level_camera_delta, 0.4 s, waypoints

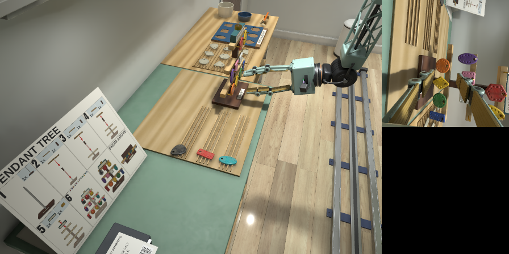R 246 684 1009, -93 29 24, -26 -95 15, 68. Base. Camera 1656, 0 68 73, 100 0 0

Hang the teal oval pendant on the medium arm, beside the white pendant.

R465442372476489446500 B500500500
